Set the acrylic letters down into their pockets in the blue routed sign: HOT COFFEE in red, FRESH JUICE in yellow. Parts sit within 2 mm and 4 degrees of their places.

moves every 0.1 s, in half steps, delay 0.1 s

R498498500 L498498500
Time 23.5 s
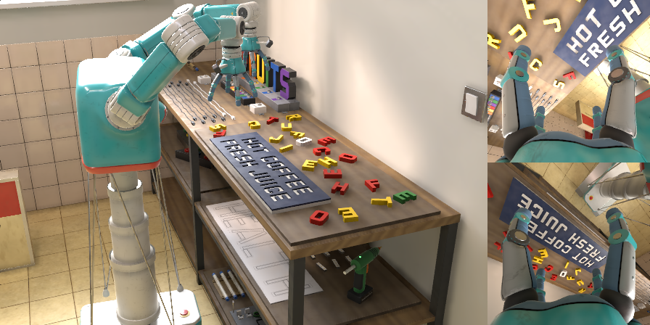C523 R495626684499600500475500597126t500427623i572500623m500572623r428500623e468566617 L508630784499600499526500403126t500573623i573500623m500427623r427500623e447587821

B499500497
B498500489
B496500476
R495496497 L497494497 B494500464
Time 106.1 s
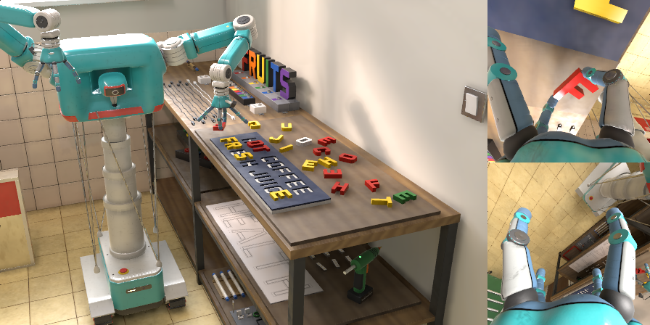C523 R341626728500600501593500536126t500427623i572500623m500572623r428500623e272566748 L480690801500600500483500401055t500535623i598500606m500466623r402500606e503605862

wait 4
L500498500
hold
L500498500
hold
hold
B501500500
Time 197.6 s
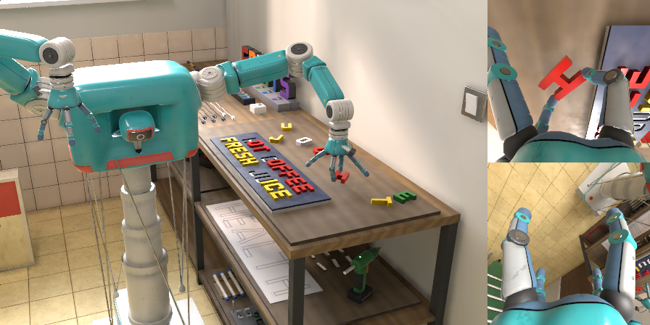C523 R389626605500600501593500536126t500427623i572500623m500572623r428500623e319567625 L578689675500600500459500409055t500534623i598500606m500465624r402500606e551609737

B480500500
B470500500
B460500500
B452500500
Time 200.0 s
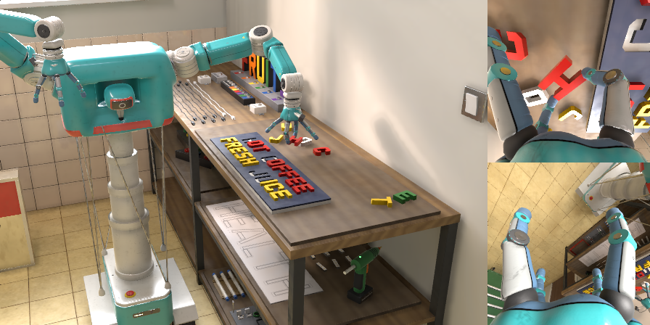C523 R357626687500600501593500536126t500427623i572500623m500572623r428500623e288567707 L547689756500600500459500409055t500534623i598500606m500465624r402500606e520609818

L478498515500512500500
L450496533499526498500
L424498547499542498500
L406498559499552498500
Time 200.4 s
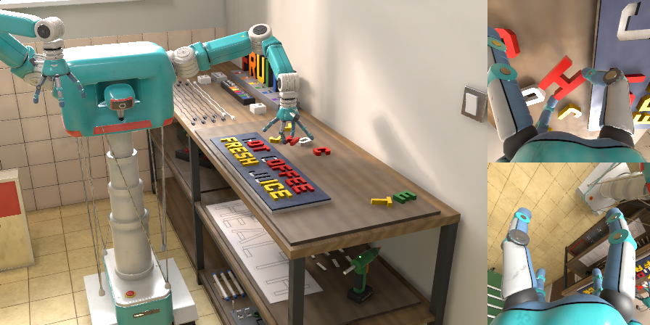C523 R357626686500600501593500536126t500427623i572500623m500572623r428500623e288567707 L542689759501600500449500414055t500534623i598500606m500465624r402500606e519607822

L399498563499556498500
L397498562499556498500
L403502558499552498500
L420508547498542500500
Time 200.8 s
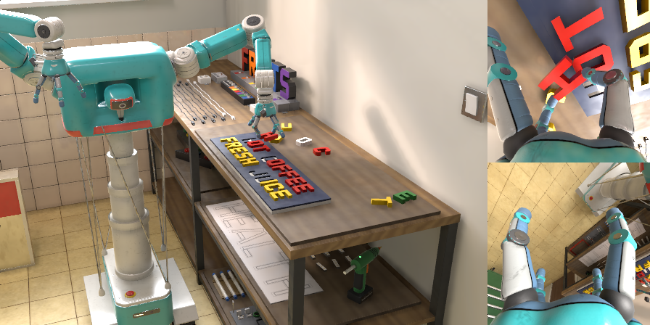C523 R357626686500600501593500536126t500427623i572500623m500572623r428500623e288567706 L521689771503600498419501441055t500534623i598500606m500465624r402500606e512600835

L441512536500532500500
L465510522500520500500
L483508510
L493504504500502502500
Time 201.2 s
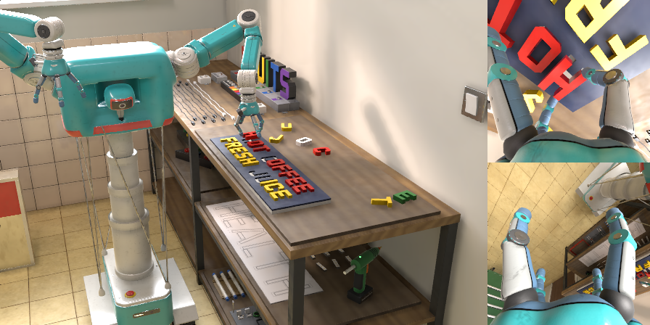C523 R357626686500600501593500536126t500427623i572500623m500572623r428500623e288567706 L507691779503600496407501464055t500534623i598500606m500465624r402500606e508597841

hold
hold
hold
hold
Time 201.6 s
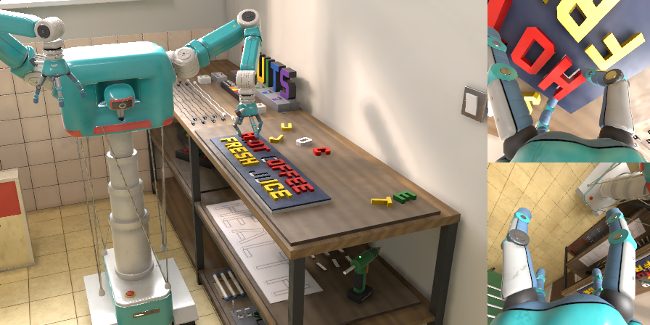C523 R357626686500600501593500536126t500427623i572500623m500572623r428500623e288567707 L506692779502600496407500464055t500534623i598500606m500465624r402500606e508597841

L503500503502500499500
L503502503
L503504503
L501506502
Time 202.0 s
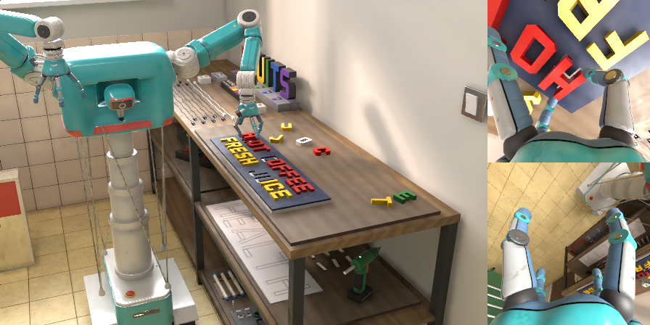C523 R357626686500600501593500536126t500427623i572500623m500572623r428500623e288567707 L507693780503600497407501464055t500534623i598500606m500465624r402500606e508597840

L500506502
L500506500
L500506500
L500506502
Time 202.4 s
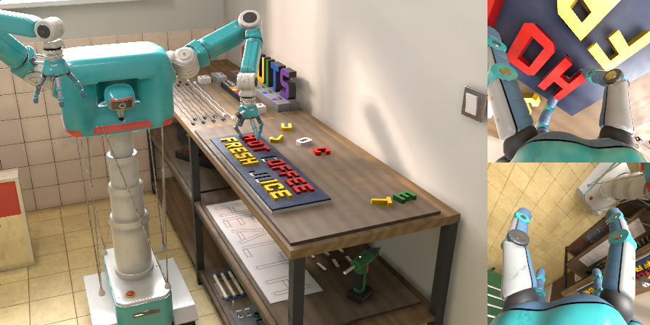C523 R357626686500600501593500536126t500427623i572500623m500572623r428500623e288567707 L507694780503600497407501464055t500534623i598500606m500465624r402500606e509597840

L500504502
L500502502
hold
L500500500
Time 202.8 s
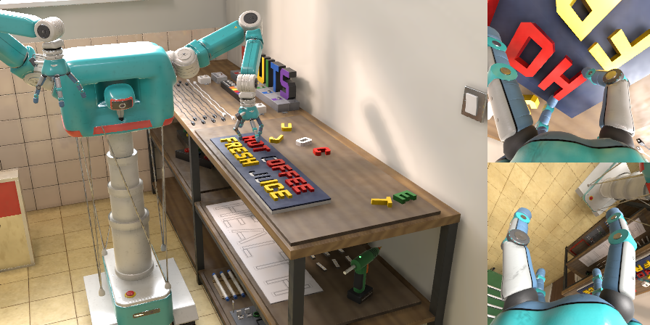C523 R357626686500600501593500536126t500427623i572500623m500572623r428500623e288567707 L507696780503600497407501464055t500534623i598500606m500466624r402500606e509598839

hold
Lt500499501m500502500
hold
Lt500499500m500501500
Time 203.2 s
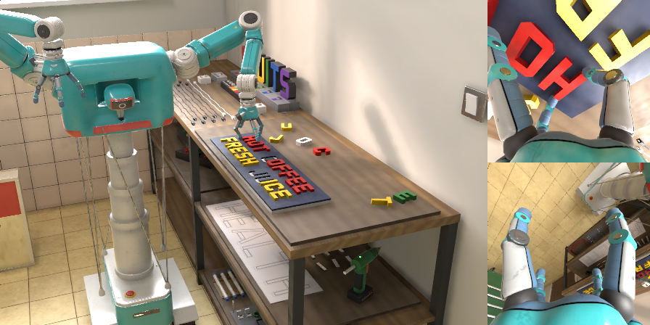C523 R357626686500600501593500536126t500427623i572500623m500572623r428500623e288567706 L507696780503600497407502464056t500535623i598500606m500465624r402500606e509598839

Lt500500499m500500499
Lt500502499m500499500
L500498502t500503500m500497500
L500494502t500504500m500495500
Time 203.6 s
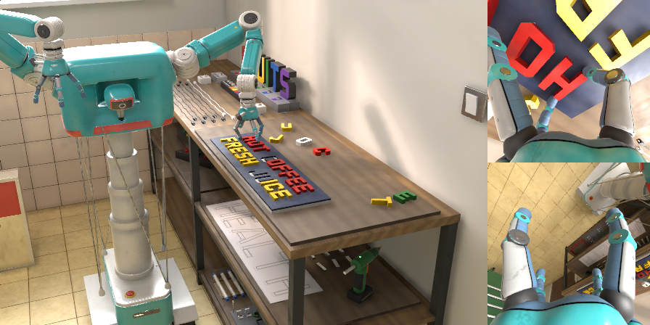C523 R357626686500600501593500536126t500427623i572500623m500572623r428500623e288567706 L507696780503600497407502464059t500537623i598500606m500464623r402500606e509598839

L500490502t500504500i499500501m500494500r501500501
L501482502m500496500r502500502
L505474505500496500500t500501500i498500502m500498500
L519474521502480500500e480492530
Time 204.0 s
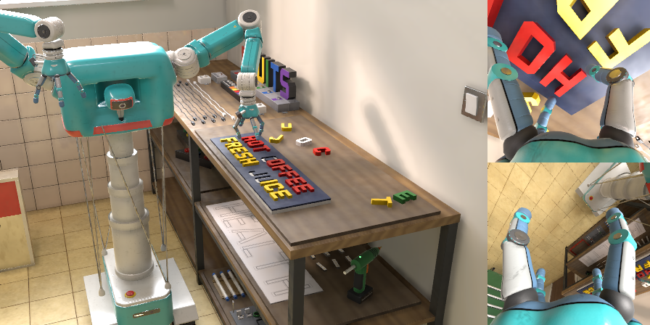C523 R357626686500600501593500536126t500427623i572500623m500572623r428500623e288567707 L507693780503600497407501464068t500541623i598500607m500459623r403500607e508597840

L539480543502462500500
L560488565500440502500
L574494581500426502500
L581496587501420502500
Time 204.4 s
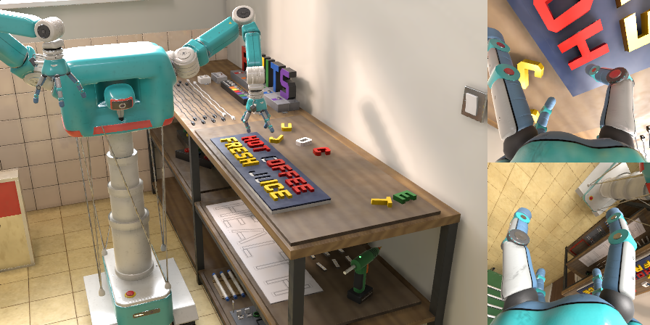C523 R357626686500600501593500536126t500427623i572500623m500572623r428500623e288567707 L517690791503600498425501434068t500541623i596500608m500459623r403500608e502594847

L580498589501418502500
L579500586501420502500e483498516
L574502581500426502500
L562510565500440502500
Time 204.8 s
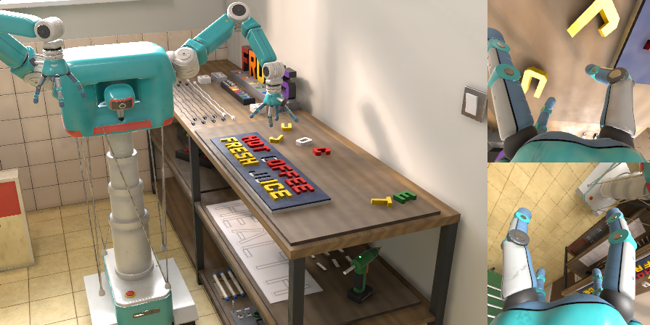C523 R357626686500600501593500536126t500427623i572500623m500572623r428500623e288567706 L534690810501600500476501403068t500541623i596500608m500459623r403500608e496591852

L545516551500454502500
L527516530500472500500
L513510514500488500500
L503504505
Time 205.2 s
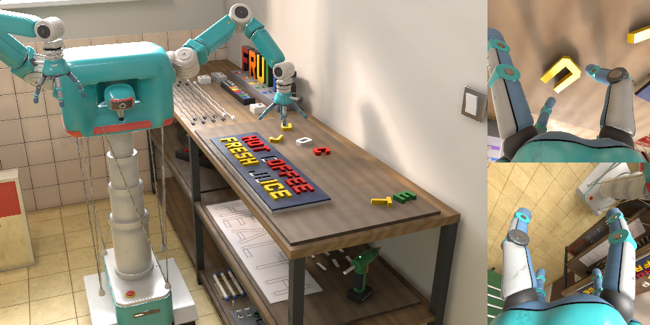C523 R357626686500600501593500536126t500427623i572500623m500572623r428500623e288567707 L543693820500600500506500400068t500541623i596500608m500459623r403500608e497592852

hold
L500498500
hold
hold
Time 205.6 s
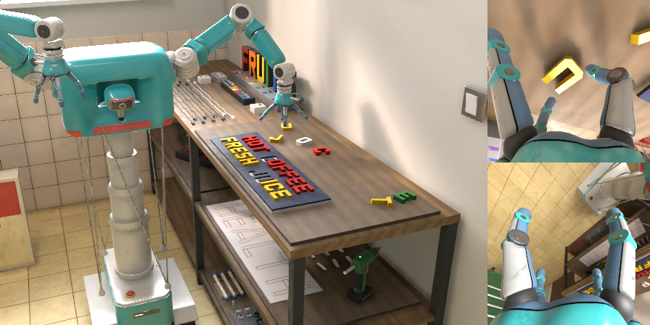C523 R357626686500600501593500536126t500427623i572500623m500572623r428500623e288567707 L543694820500600500506500400068t500541623i596500608m500459623r403500608e498593851

L500502502
L497506503
L500514502500502500500
L500518502
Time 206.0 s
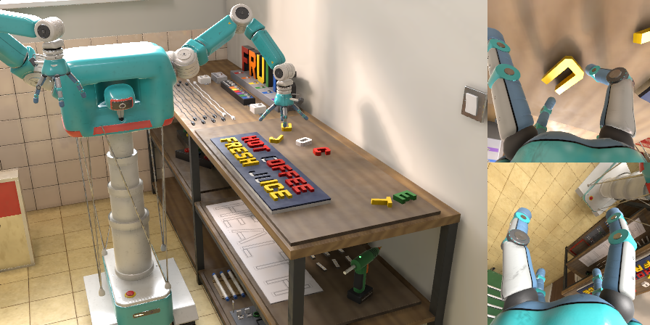C523 R357626686500600501593500536126t500427623i572500623m500572623r428500623e288567707 L543695820500600500506500400068t500541623i596500608m500459623r403500608e498593851

L500516502
L500510500
hold
hold
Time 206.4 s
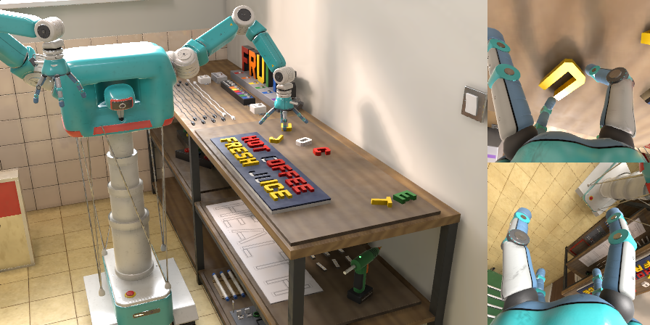C523 R357626686500600501593500536126t500427623i572500623m500572623r428500623e288567707 L543698820500600500505500400068t500541623i596500608m500459623r403500608e500594850

hold
Lt500493500i502500497m500508500r498500498
hold
Lt500494500i502500498
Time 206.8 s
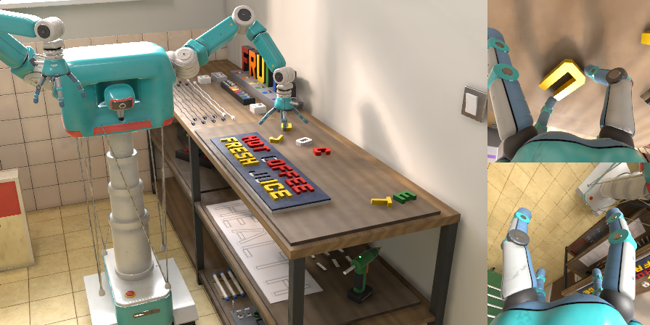C523 R357626686500600501593500536126t500427623i572500623m500572623r428500623e288567707 L543698820500600500505500400062t500537623i596500608m500462624r403500607e500594850

hold
Lt500496500m500506499
Lt500494500m500508498
Lt500492499m500511497
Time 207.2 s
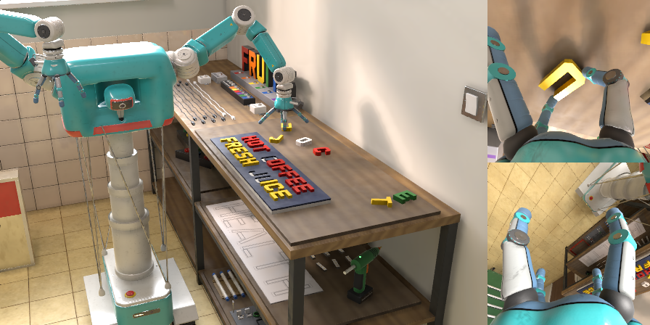C523 R357626686500600501593500536126t500427623i572500623m500572623r428500623e288567707 L543698820500600500505500400057t500535623i599500606m500464624r402500606e500594850

Lt500492499m500512497
L500498502t500491498m500514497
Lt500490497m500515496
hold
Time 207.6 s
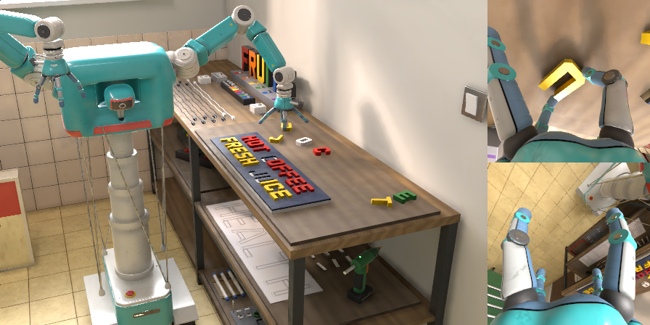C523 R357626686500600501593500536126t500427623i572500623m500572623r428500623e288567706 L543698821500600500505500400055t500534624i598500606m500465623r402500606e500594850

hold
L500492500
L500482500
L498468500
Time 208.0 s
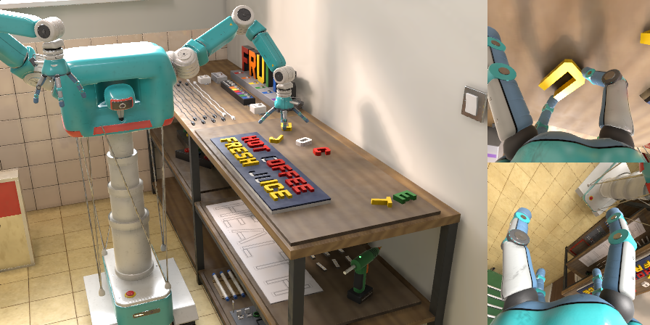C523 R357626686500600501593500536126t500427623i572500623m500572623r428500623e288567706 L543697820500600500505500400055t500534624i598500606m500465623r402500606e500594850

L498460493500502500500
L493460469500508500500e489494510
L487466439500516500500e504502499
L483478407500526500500e523510481
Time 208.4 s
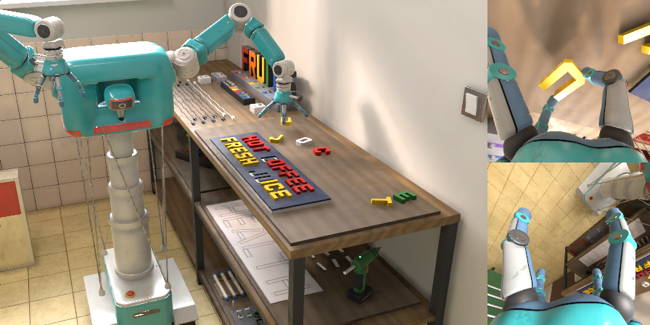C523 R357626686500600501593500536126t500427623i572500623m500572623r428500623e288567706 L542690816500600500501500400055t500534624i598500606m500465623r402500606e497592852

L477490382500532500500e541518461
L476496370500534500500e550526449
L474496369500534500500
L474496369498534500500
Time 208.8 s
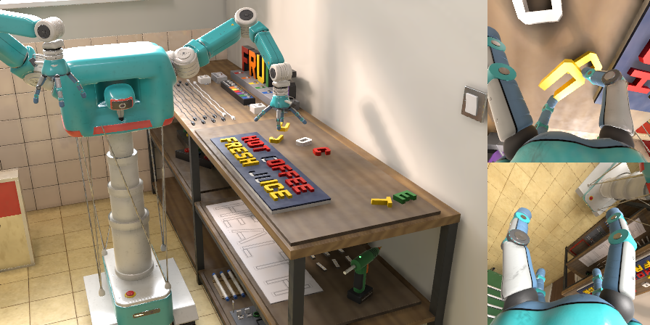C523 R357626686500600501593500536126t500427623i572500623m500572623r428500623e288567706 L538688790500600500477500403055t500534624i598500606m500465623r402500606e505596845

L474498369498534500500
L476498370498536500500
L476496370500536500500
L476496370500534500500
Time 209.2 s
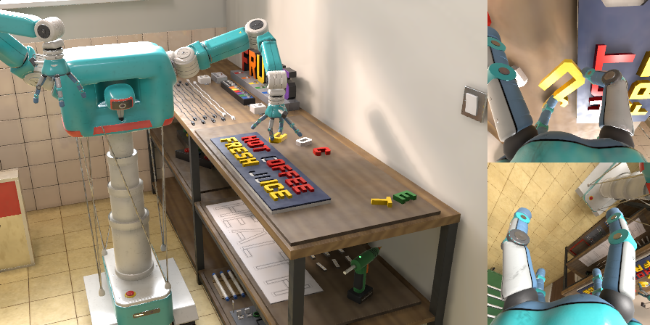C523 R357626686500600501593500536126t500427623i572500623m500572623r428500623e288567706 L532688757500600500449500414055t500534624i598500606m500465623r402500606e519606823

L474496369498534500500e525534389
L474496369498534500500e514532388
L476496370498534500500e504534379
L475498372500534500500
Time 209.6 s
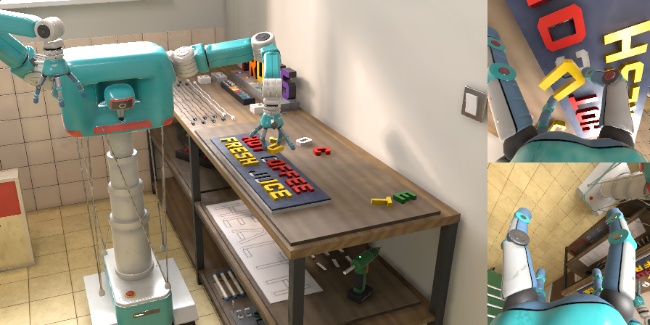C523 R357626686500600501593500536126t500427623i572500623m500572623r428500623e288567707 L527688732499600499431499427055t500534624i598500606m500465623r402500606e522612805

L475496372498534500500
L475498374498534500500
L477500382498532500500
L479506404498526500500
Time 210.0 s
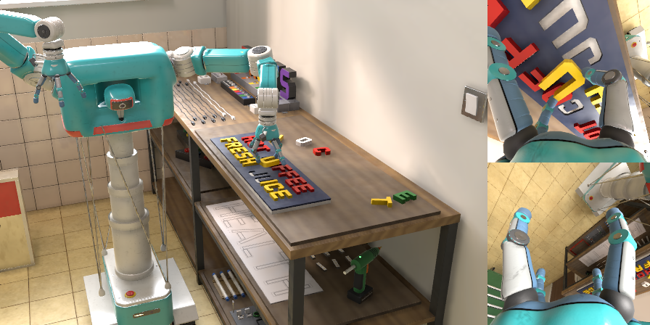C523 R357626686500600501593500536126t500427623i572500623m500572623r428500623e288567706 L521689701498600499414498450055t500534624i598500606m500465623r402500606e516621772

L485512428500518498500
L492510459500510498500
L496506483498506500500
L501502496
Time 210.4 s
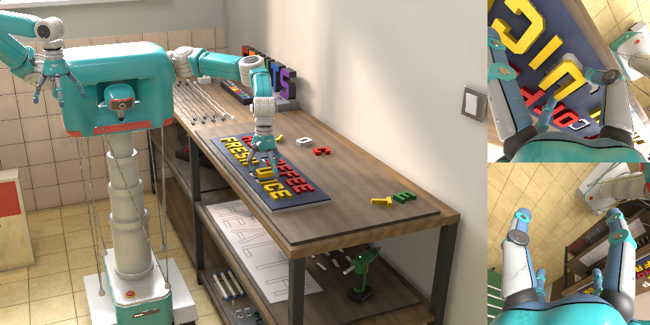C523 R357626686500600501593500536126t500427623i572500623m500572623r428500623e288567706 L519692690498600500409498458055t500534624i598500606m500465623r402500606e511624761

hold
hold
hold
hold
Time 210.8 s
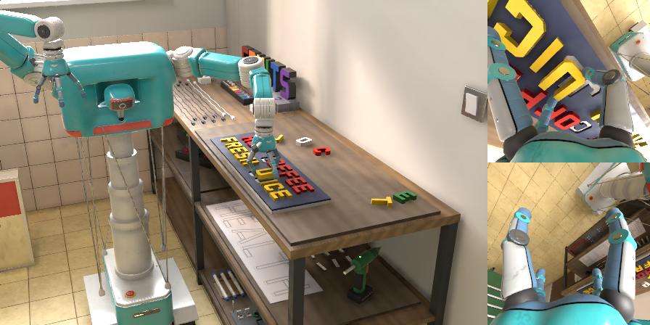C523 R357626686500600501593500536126t500427623i572500623m500572623r428500623e288567706 L519692690498600499409498459055t500534624i598500606m500465623r402500606e510625761

hold
hold
L498496501
hold
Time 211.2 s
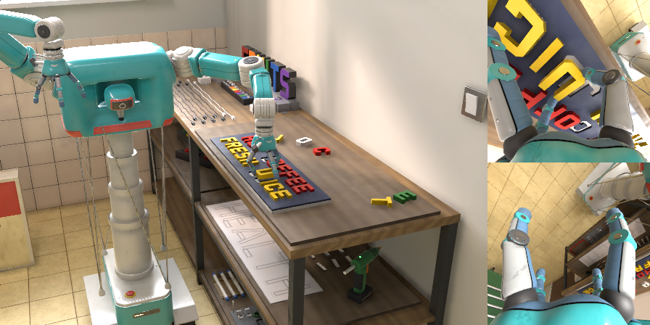C523 R357626686500600501593500536126t500427623i572500623m500572623r428500623e288567706 L519692690498600499409498459055t500534624i598500606m500465623r402500606e510625761

hold
hold
hold
hold
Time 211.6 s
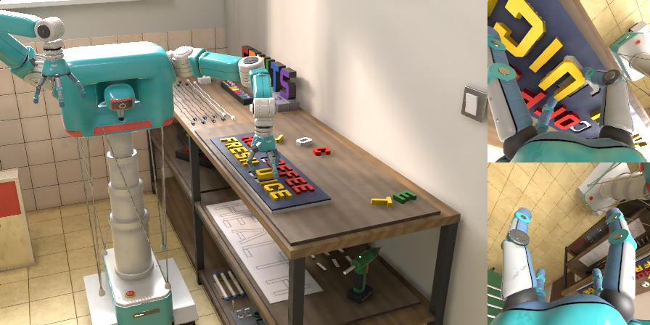C523 R357626686500600501593500536126t500427623i572500623m500572623r428500623e288567706 L519692690498600499409498459055t500534624i598500606m500465623r402500606e510625761

hold
L497502503
L495506503498500500500
L495508503496500499500
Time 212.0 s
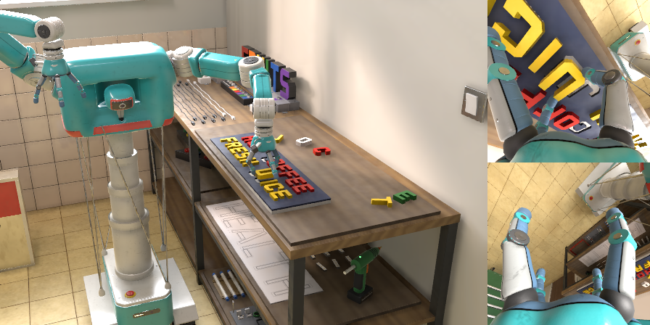C523 R357626686500600501593500536126t500427623i572500623m500572623r428500623e288567706 L519693690498600499409498459055t500534624i598500606m500465623r402500606e510625761

L498508501
L500506502
L498506501
L498506501
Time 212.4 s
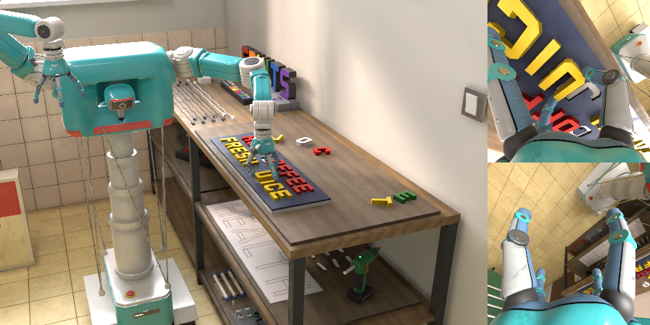C523 R357626686500600501593500536126t500427623i572500623m500572623r428500623e288567706 L519695690499600498409498459055t500534624i598500606m500465623r402500606e511626762

L500506502
L500504502
L500502502
L500500502
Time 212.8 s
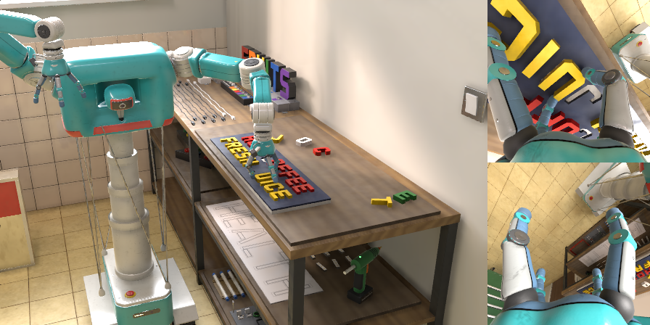C523 R357626686500600501593500536126t500427623i572500623m500572623r428500623e288567706 L519697690499600498409498459055t500534624i598500606m500465623r402500606e511627762

Lt500499499m500502500
Lt500498499m500503500
Lm500505500
Lm500504500
Lt500499500m500501500
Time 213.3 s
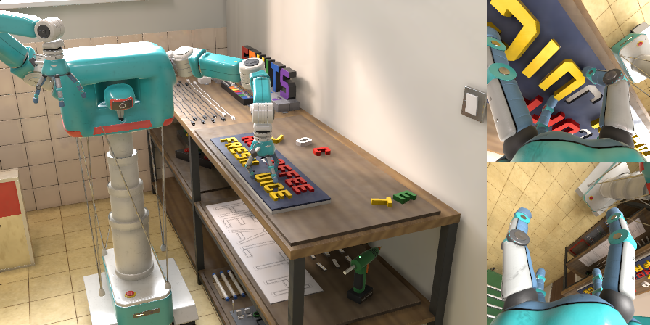C523 R357626686500600501593500536126t500427623i572500623m500572623r428500623e288567706 L519697690499600498409498459057t500535623i598500606m500465623r402500606e511627762

Lt500501500m500499500
Lt500502500m500498500
L500498502t500503500m500496500
L500492502t500504500m500495500
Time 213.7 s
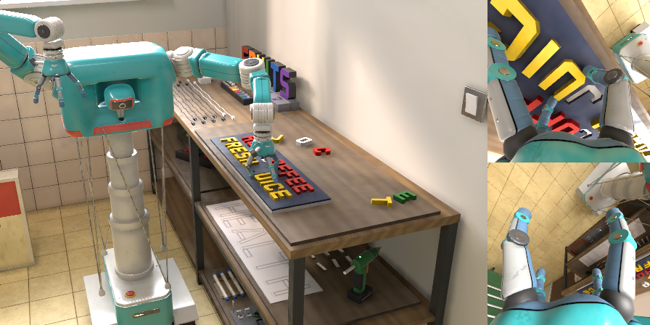C523 R357626686500600501593500536126t500427623i572500623m500572623r428500623e288567706 L519697690499600498409498459059t500537624i598500606m500464623r402500606e511627761

L500486502t500504500i499500501m500494500r501500501
L501476502m500496500r502500502
L504468507500502500500t500501500i498500502m500498500
L521468524
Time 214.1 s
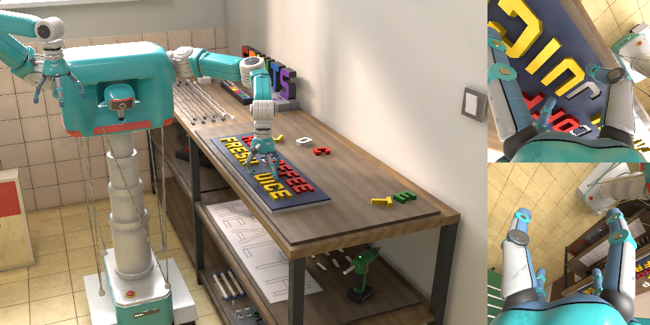C523 R357626686500600501593500536126t500427623i572500623m500572623r428500623e288567706 L519693690499600498409498459068t500541624i598500607m500459623r403500607e511626762

L540474545500504500500
L563484570500506500500
L577492588500508500500
L585496594502508500500
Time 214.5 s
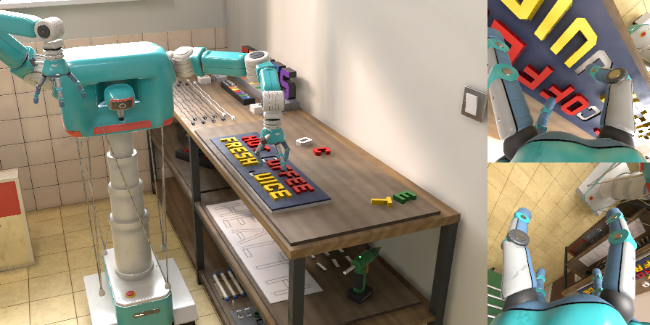C523 R357626686500600501593500536126t500427623i572500623m500572623r428500623e288567706 L529689702499600498407498462069t500541624i596500608m500459623r403500608e516622771

L585498596502510499500
L587498597502510499500
L587498597500508500500
L587498595500508500500
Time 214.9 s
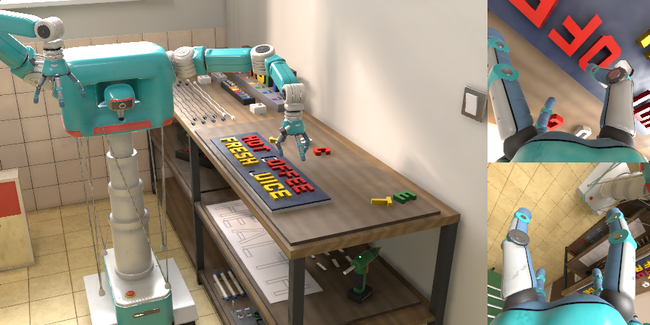C523 R357626686500600501593500536126t500427623i572500623m500572623r428500623e288567706 L548689723499600499405499469069t500541624i596500608m500459623r403500608e521621787

L585498594502508499500e505488545
L582498591502508499500
L578500584500508498500
L564510572500506498500
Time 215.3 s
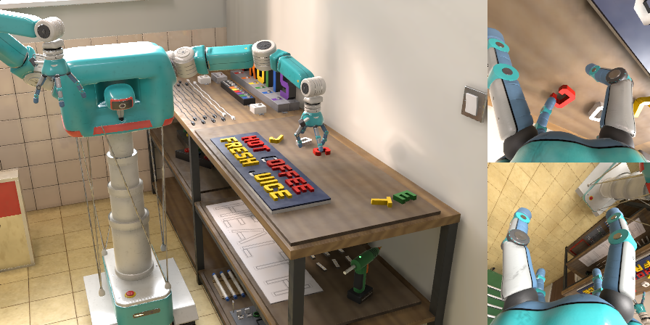C523 R357626686500600501593500536126t500427623i572500623m500572623r428500623e288567706 L566689743500600500403500475069t500541624i596500608m500459623r403500608e523619798

L548516554500506500500
L527514530
L513510514
L505504505
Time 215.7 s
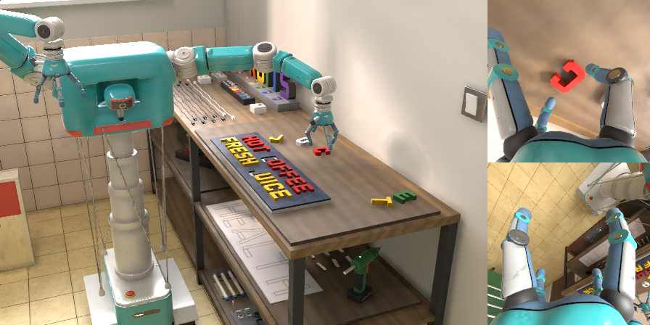C523 R357626686500600501593500536126t500427623i572500623m500572623r428500623e288567706 L575692753500600500402499478069t500541624i596500608m500459623r403500608e523621801

hold
hold
hold
hold
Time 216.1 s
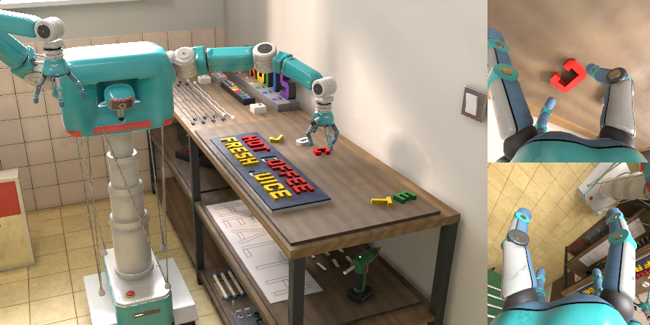C523 R357626686500600501593500536126t500427623i572500623m500572623r428500623e288567706 L576693753500600500402500478069t500541624i596500608m500459623r403500608e523622800

L500502502500498498500
L500510502
L500520502500498500500
L498526500500498500500
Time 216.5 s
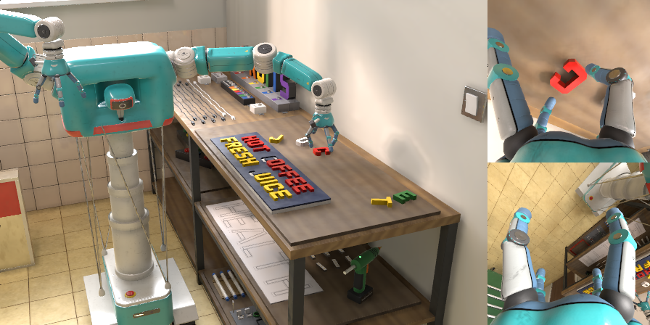C523 R357626686500600501593500536126t500427623i572500623m500572623r428500623e288567706 L576696754500600500403500477069t500541624i596500608m500459623r403500608e523623800

L498522500
L500514502
hold
hold
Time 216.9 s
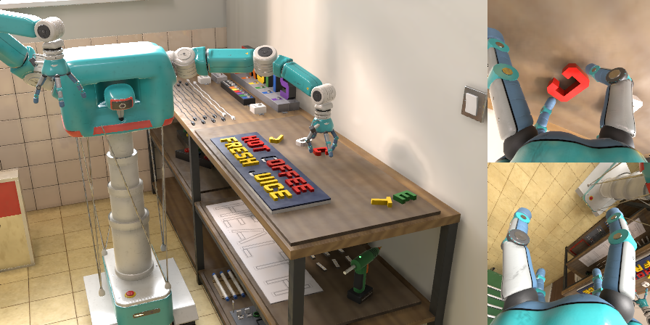C523 R357626686500600501593500536126t500427623i572500623m500572623r428500623e288567706 L576699754501600500403501476069t500541624i596500608m500459623r403500608e523625800

hold
hold
Lt500492500i502500498m500508500r498500498
hold
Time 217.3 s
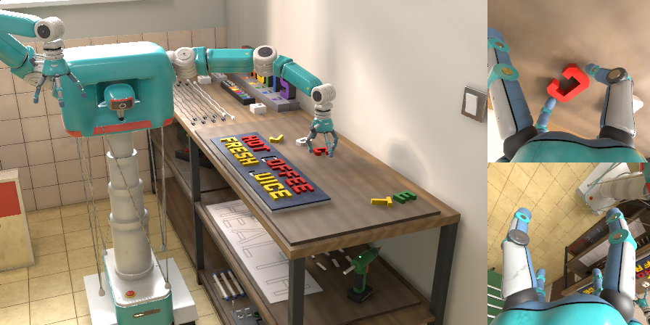C523 R357626686500600501593500536126t500427623i572500623m500572623r428500623e288567706 L576699754501600500403501476068t500541624i596500608m500459623r403500608e523625799

hold
Lm500504500
Lt500496499m500506500
Lt500495498m500509499
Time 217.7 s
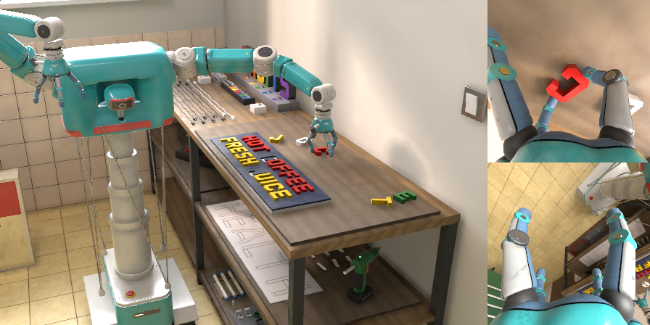C523 R357626686500600501593500536126t500427623i572500623m500572623r428500623e288567706 L576699754501600500403501476057t500535624i598500607m500464624r402500606e523625799

Lt500493497m500511498
Lt500492497m500512497
Lt500491497m500513496
Lt500490498
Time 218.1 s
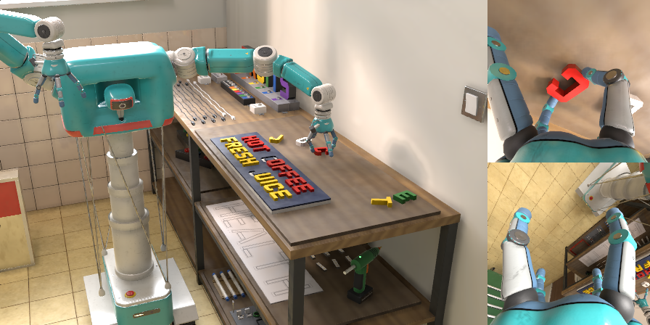C523 R357626686500600501593500536126t500427623i572500623m500572623r428500623e288567706 L576699754501600500403501476055t500534623i598500607m500465624r402500606e523625800

hold
hold
L500490500
L498482500
